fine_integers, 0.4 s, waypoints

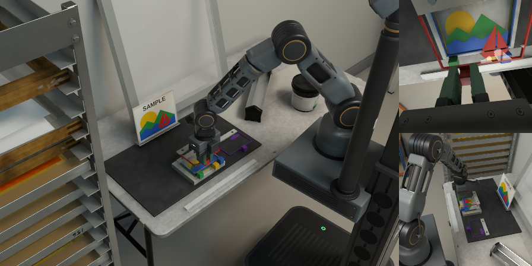R 374 317 104, 0 -1 -100, -11 -99 1, 17. Base. Camera -363 1212 1206, 49 -58 -65, -76 -65 1
37372,31701,10379,31301,-1738,5,1697,0,0,0

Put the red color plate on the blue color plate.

37396,31693,9553,31424,-1782,-7,0,1,0,3
